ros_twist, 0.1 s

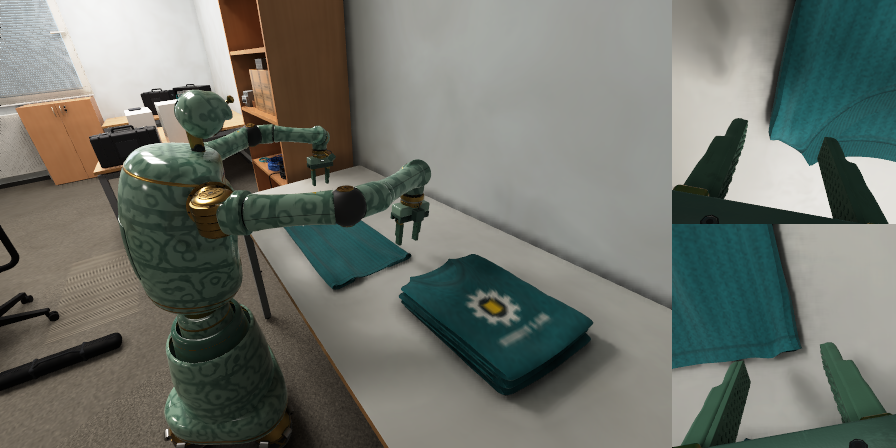R 635 -317 70, -10 1 -99, 99 1 -10, 55. L 633 304 72, -8 0 -100, -100 0 8, 55. Base. Camera 59 -1014 623, 38 79 -48, 88 -47 -9

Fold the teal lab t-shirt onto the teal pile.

right_twist: {linear: {x: 0.000, y: 0.000, z: 0.000}, angular: {x: 0.00, y: 0.00, z: 0.00}}
right_gripper: {position: 0.055}
left_twist: {linear: {x: 0.000, y: 0.000, z: 0.000}, angular: {x: 0.00, y: 0.00, z: 0.00}}
left_gripper: {position: 0.055}
cmd_vel: {linear: {x: 0.000, y: 0.000}, angular: {z: 0.00}}
